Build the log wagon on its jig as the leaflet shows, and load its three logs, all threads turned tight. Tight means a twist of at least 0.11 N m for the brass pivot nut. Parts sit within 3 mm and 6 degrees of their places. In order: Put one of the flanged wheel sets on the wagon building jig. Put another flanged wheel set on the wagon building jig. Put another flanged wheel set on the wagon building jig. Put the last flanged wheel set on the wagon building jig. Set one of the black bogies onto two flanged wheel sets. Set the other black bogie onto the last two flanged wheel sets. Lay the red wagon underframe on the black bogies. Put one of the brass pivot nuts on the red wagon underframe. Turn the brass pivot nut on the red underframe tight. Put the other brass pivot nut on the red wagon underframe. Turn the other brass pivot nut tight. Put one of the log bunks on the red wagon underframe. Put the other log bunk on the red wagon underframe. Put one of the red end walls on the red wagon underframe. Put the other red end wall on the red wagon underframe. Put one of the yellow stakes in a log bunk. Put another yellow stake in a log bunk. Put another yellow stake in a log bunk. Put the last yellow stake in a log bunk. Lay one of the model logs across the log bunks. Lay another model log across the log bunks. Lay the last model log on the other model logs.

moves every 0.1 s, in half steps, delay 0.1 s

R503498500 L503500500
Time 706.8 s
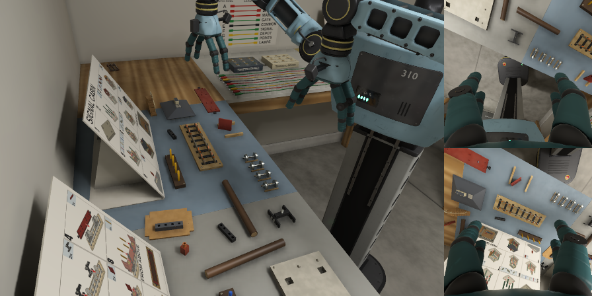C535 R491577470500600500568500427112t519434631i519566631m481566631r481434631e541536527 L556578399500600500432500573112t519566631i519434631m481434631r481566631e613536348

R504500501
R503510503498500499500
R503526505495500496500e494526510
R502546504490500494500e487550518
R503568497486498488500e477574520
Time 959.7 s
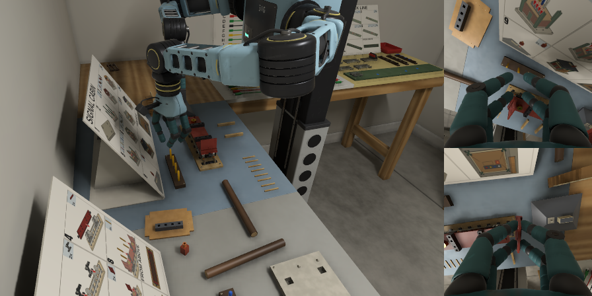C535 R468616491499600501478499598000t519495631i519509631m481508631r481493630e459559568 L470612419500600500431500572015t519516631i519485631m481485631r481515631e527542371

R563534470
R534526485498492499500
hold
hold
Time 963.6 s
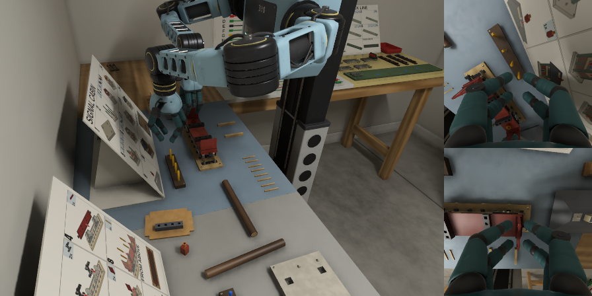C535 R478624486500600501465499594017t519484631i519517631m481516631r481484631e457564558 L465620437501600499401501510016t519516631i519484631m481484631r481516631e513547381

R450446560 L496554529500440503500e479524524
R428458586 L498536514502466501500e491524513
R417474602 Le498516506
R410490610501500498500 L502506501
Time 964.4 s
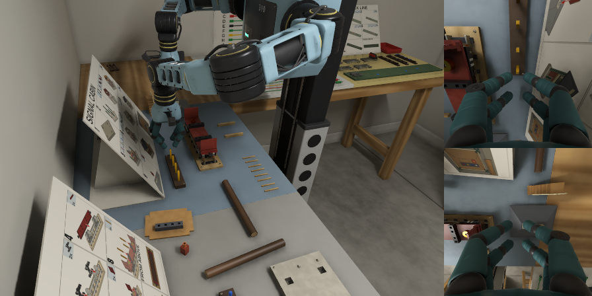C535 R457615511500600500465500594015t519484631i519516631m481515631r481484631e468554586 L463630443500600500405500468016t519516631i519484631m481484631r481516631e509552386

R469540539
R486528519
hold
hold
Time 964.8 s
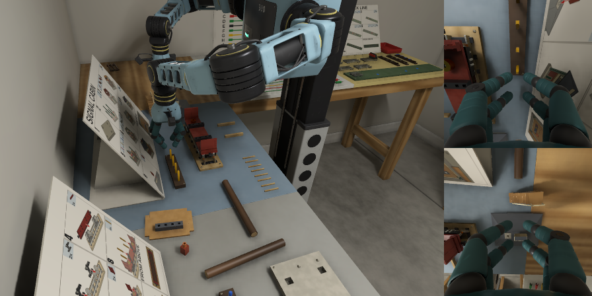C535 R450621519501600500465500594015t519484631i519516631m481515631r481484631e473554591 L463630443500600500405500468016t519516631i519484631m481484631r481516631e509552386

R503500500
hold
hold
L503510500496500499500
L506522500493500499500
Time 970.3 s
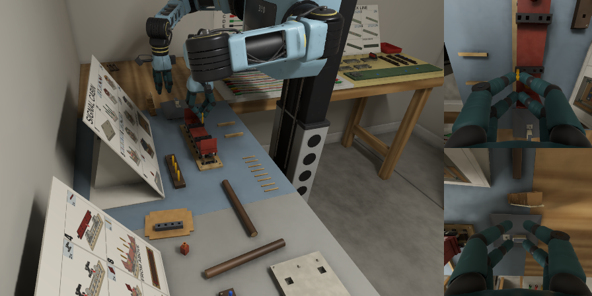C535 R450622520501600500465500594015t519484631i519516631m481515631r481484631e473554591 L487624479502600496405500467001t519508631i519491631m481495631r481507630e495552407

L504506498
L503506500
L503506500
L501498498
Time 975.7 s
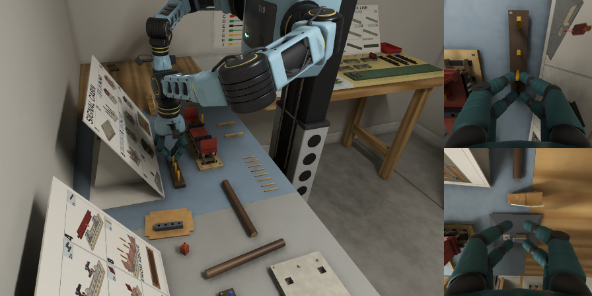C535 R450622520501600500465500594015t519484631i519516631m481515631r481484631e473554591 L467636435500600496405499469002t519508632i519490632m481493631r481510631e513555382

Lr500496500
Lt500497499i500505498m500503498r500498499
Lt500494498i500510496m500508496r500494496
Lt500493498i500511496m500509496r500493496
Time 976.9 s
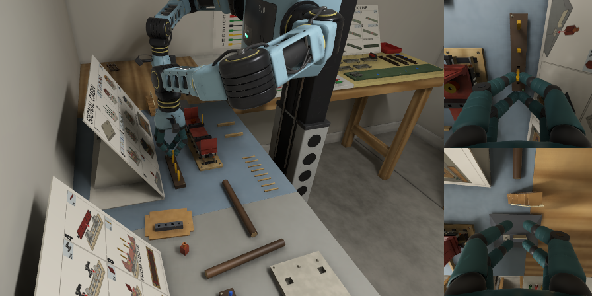C535 R450622519501600500465500594015t519484631i519516631m481515631r481484631e473554591 L467630436500600496405499469000t519508631i519491631m481496631r481508630e513552381

L533448624503500500500
L537458641503500500500
L538468639
L536476629503500500500
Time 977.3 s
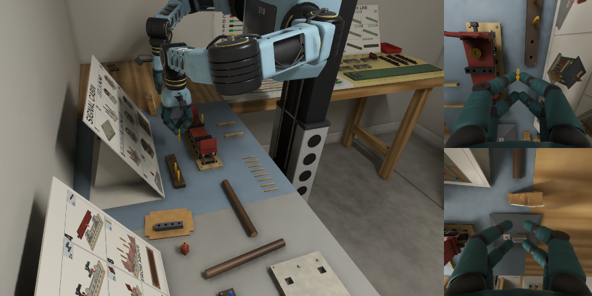C535 R450622520501600500465500594015t519484631i519516631m481515631r481484631e473555591 L472621456500600498405499468000t519508631i519491631m481496631r481508630e503549392

L530484606
L524490579
L516496546503500500500
L509498521
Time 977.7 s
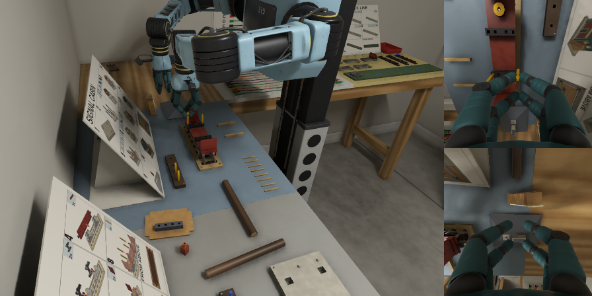C535 R450622520501600500465500594015t519484631i519516631m481515631r481484631e473555591 L476618472500600498405499468000t519508631i519491631m481496631r481508630e498550401

hold
hold
hold
hold
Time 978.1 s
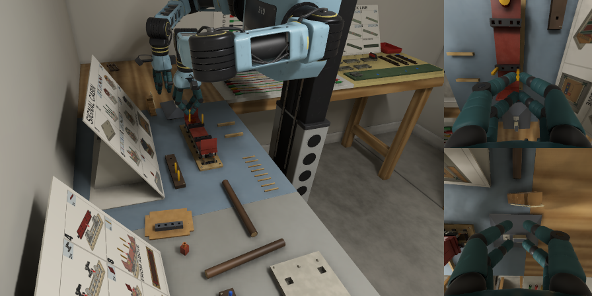C535 R450622520501600500465500594015t519484631i519516631m481515631r481484631e473555591 L476618474500600499405500468000t519508631i519491631m481496631r481508630e497550402

L503500500
L502506501498498499500
L502510501498498496500
L502512501497496495500
L500512500
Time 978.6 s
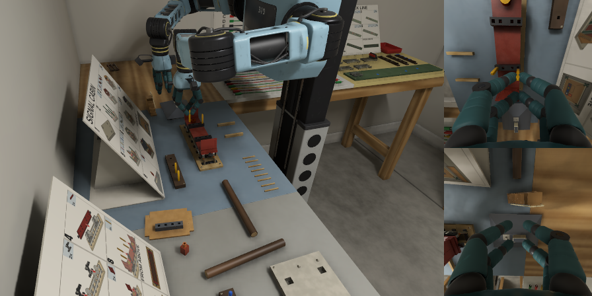C535 R450622520501600500465500594015t519484631i519516631m481515631r481484631e473555591 L476619475501600498405501468000t519508631i519491631m481496631r481508630e497550403

L500512500497498497500
L501514498
L503514500
L503514500
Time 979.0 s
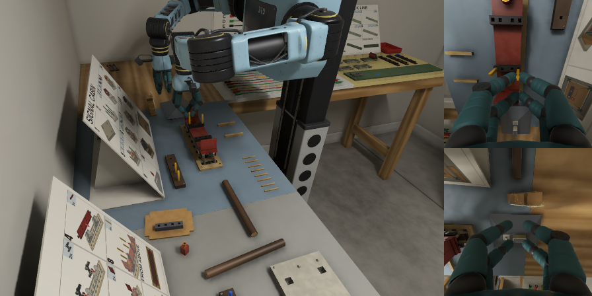C535 R450622520501600500465500594015t519484631i519516631m481515631r481484631e473555591 L476621475503600497406502467000t519508631i519491631m481496631r481508630e496552405

L503512500
L501512498
L503510497
L503508497
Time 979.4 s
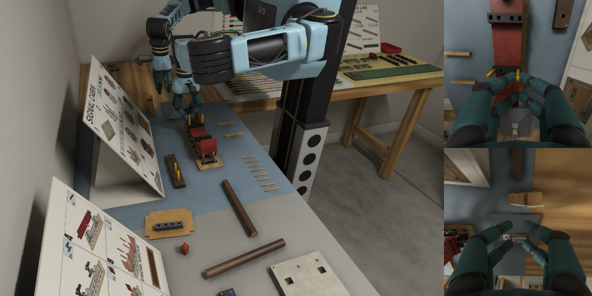C535 R450622520501600500465500594015t519484631i519516631m481515631r481484631e473555591 L476624475503600497406502467000t519508631i519491631m481496631r481508630e496553405

L504506498
L503506500
L503506500
hold
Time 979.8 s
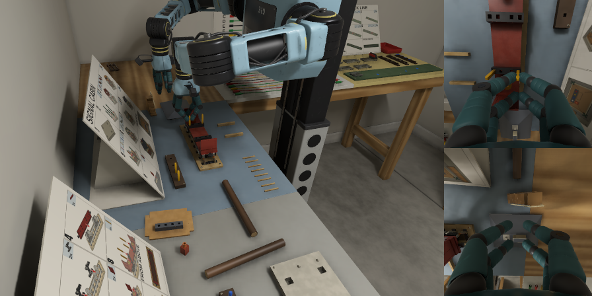C535 R450622520501600500465500594015t519484631i519516631m481515631r481484631e473555591 L476625475503600497406502467000t519508631i519491631m481496631r481508630e496553405

hold
L501500498
hold
hold
hold
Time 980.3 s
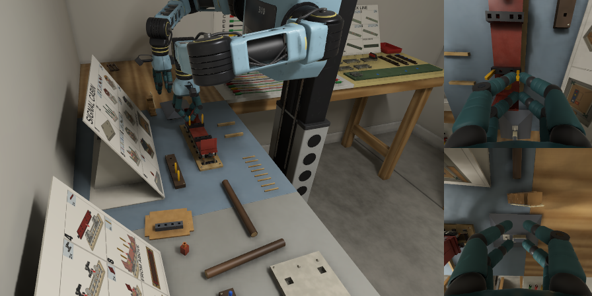C535 R450622520501600500465500594015t519484631i519516631m481515631r481484631e473555591 L476625475503600497406502467000t519508631i519491631m481496631r481508630e496553405

hold
L504500498
Lt500495498i500507497m500506497r500494498
Lt500498499i500503499m500502499r500498499
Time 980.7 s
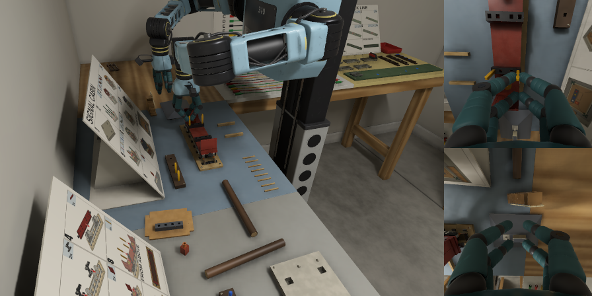C535 R450622520501600500465500594015t519484631i519516631m481515631r481484631e473555591 L476625475503600497406502467000t519508631i519491631m481496631r481508630e496553405

Lt500501500i500499500m500499500r500501500
Lt500503500i500497500m500497500r500503500
Lt500505500i500495500m500495500r500505500
Lt500507500i500494500m500491500r500505500
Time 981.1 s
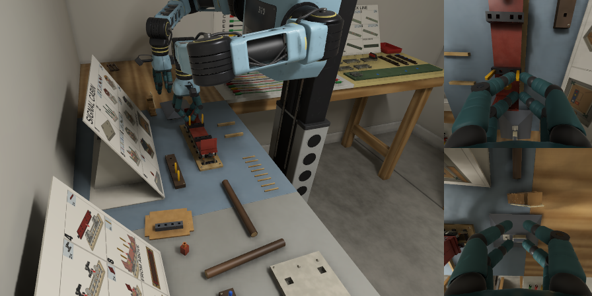C535 R450622520501600500465500594015t519484631i519516631m481515631r481484631e473555591 L476625475503600497406502467005t519510631i519489631m481494631r481510631e496553405

Lt500505500i500496500
Lt500502500
hold
L501496498r500501500
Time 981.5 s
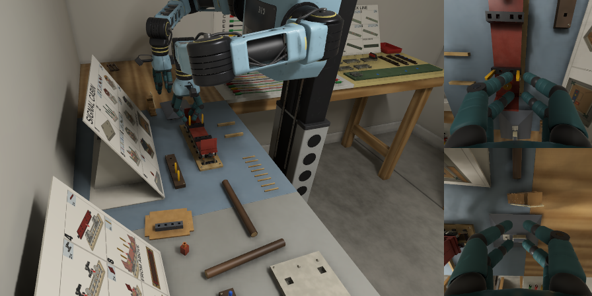C535 R450622520501600500465500594015t519484631i519516631m481515631r481484631e473555591 L476625475503600497406502467015t519515631i519485631m481486631r481514631e496554405

L501494498
L501486498
L503476497t500501500m500499500r500502500
L502458489
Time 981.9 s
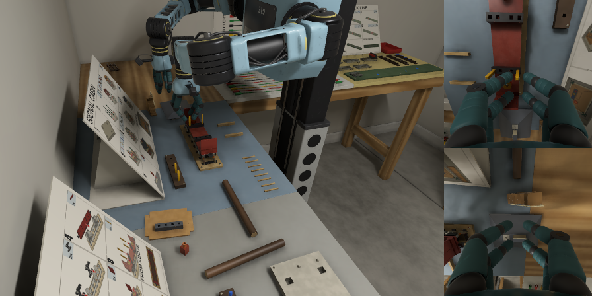C535 R450622520501600500465500594015t519484631i519516631m481515631r481484631e473555591 L476623475503600497406502467015t519515631i519484631m481485631r481515631e496553405

L499444470m500499500r500501500
L492442432
L488450395502500501500
L483466361503502503500
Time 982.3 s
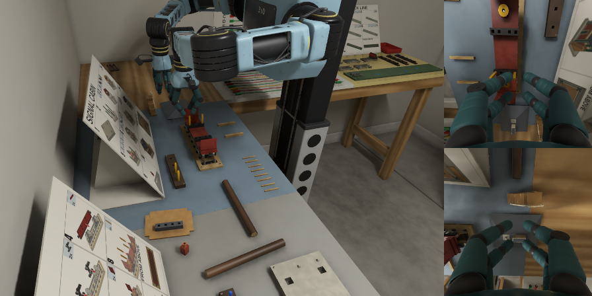C535 R450622520501600500465500594015t519484631i519516631m481515631r481484631e473555591 L475616469503600497406501467015t519516631i519484631m481484631r481516631e498549401

L482486344
L481512338503502503500
L481534341
L486560361502502501500
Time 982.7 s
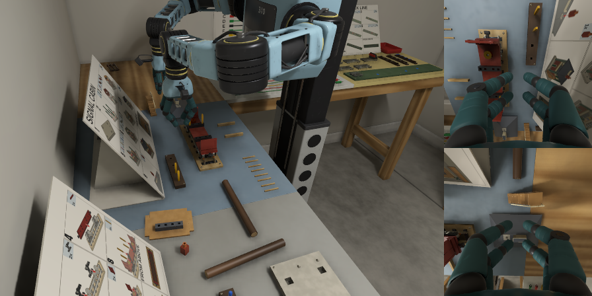C535 R450622519501600500465500594015t519484631i519516631m481515631r481484631e473555591 L472614445501600499405501467016t519516631i519484631m481484631r481516631e510547383

L489580387
L494582424
L498574456500500503500
L500548479
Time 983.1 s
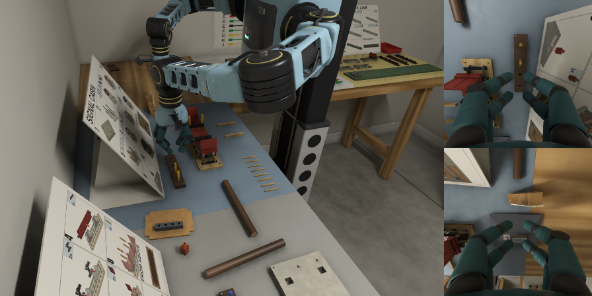C535 R450622519501600500465500594015t519484631i519516631m481515631r481484631e473555591 L469626427501600500405501468016t519516631i519484631m481484631r481516631e521551375

L501526493
L501508498499500502500
hold
hold
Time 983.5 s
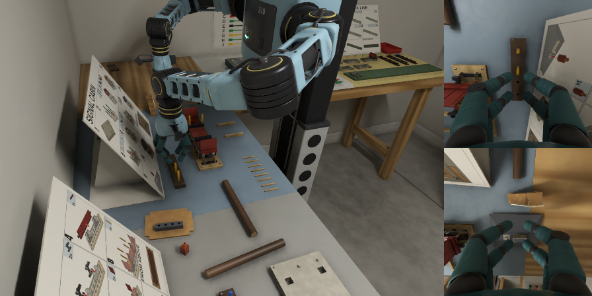C535 R450622520501600500465500594015t519484631i519516631m481515631r481484631e473555591 L469630426500600500405500468016t519516631i519484631m481484631r481516631e522554374

L502512501494500500500
L503522503490502499500e478504516
L503532503490502499500e477506517
L504532501
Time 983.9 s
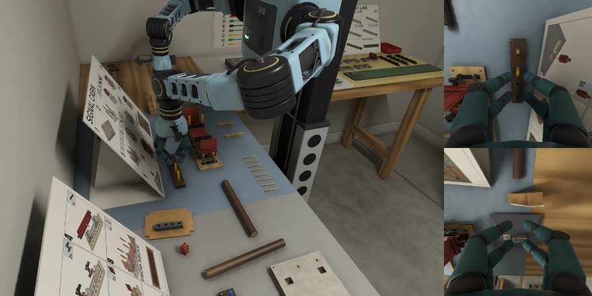C535 R450622519501600500465500594015t519484631i519516631m481515631r481484631e473555591 L469633426500600497405499469016t519516631i519484631m481484631r481516631e521554375

L503522500497500500500
hold
L503504500
Lt500495500i500506500m500505500r500496500
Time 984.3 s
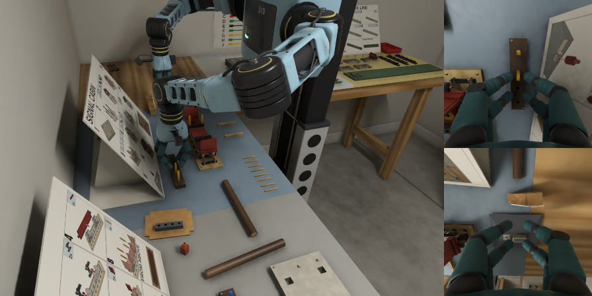C535 R450622519501600500465500594015t519484631i519516631m481515631r481484631e473555591 L469636426501600495405499469016t519516631i519484631m481484631r481516631e519555377

hold
Lt500495500i500506500m500505500r500496500
Lt500495500i500506500m500505500r500496500
Lt500495500i500506500m500505500r500496500
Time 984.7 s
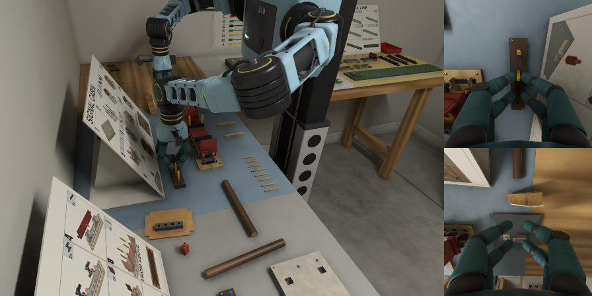C535 R450622520501600500465500594015t519484631i519516631m481515631r481484631e473555591 L469636426501600495405499469005t519511631i519490631m481489631r481512631e519555377

Lt500497500i500503500m500505500r500496500
Lt500500499i500501499m500505500r500496500
Lt500501499r500496500
Lt500498499i500504498m500501499
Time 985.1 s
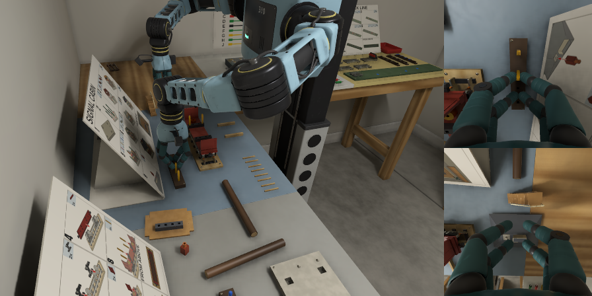C535 R450622520501600500465500594015t519484631i519516631m481515631r481484631e473555591 L469636426501600495405499469003t519510631i519491632m481494631r481508631e519555377

Lt500494498i500508497m500505497r500495498
Lt500492498i500511496m500509496r500493496
hold
hold
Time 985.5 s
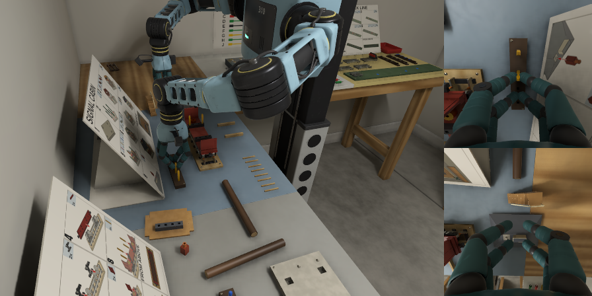C535 R450622520501600500465500594015t519484631i519516631m481515631r481484631e473555591 L469636426501600495405499469000t519509631i519492632m481495631r481507631e519555377

hold
L501486498
L503470500
L505444504
L511424512
